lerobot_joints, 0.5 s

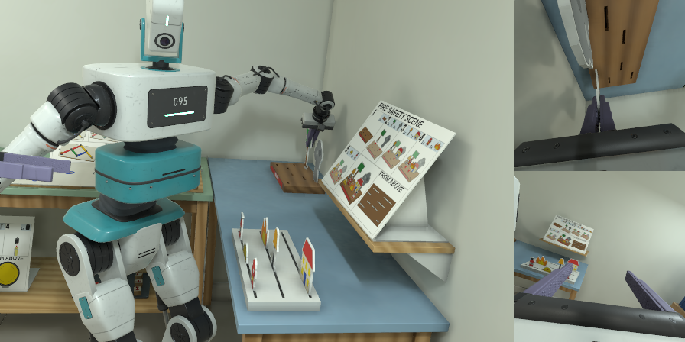R joints -30 34 79 113 -45 91 -63, 276 -421 344, 70 71 -7, 71 -68 21, 128. L joints 70 108 -95 52 -107 71 -91, 0 907 145, -43 40 -81, -69 -73 0, 4. Torso joints 326. Base. Camera 1070 -884 639, -57 77 -29, 78 62 9
{"right_j1.pos": -30.3, "right_j2.pos": 33.5, "right_j3.pos": 78.9, "right_j4.pos": 113.5, "right_j5.pos": -45.3, "right_j6.pos": 91.2, "right_j7.pos": -63.3, "right_grip.pos": 100, "left_j1.pos": 69.6, "left_j2.pos": 107.9, "left_j3.pos": -95.2, "left_j4.pos": 51.7, "left_j5.pos": -106.8, "left_j6.pos": 70.5, "left_j7.pos": -91.0, "left_grip.pos": 3, "t1.pos": 326.1, "forward.pos": 0.0, "left.pos": 0.0, "turn_left.pos": 0.0}

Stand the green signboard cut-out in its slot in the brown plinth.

{"right_j1.pos": -30.3, "right_j2.pos": 33.5, "right_j3.pos": 79.0, "right_j4.pos": 113.6, "right_j5.pos": -45.3, "right_j6.pos": 91.2, "right_j7.pos": -63.2, "right_grip.pos": 100, "left_j1.pos": 69.8, "left_j2.pos": 107.0, "left_j3.pos": -97.9, "left_j4.pos": 50.9, "left_j5.pos": -105.5, "left_j6.pos": 68.7, "left_j7.pos": -90.4, "left_grip.pos": 0, "t1.pos": 326.1, "forward.pos": 0.0, "left.pos": 0.0, "turn_left.pos": 0.0}
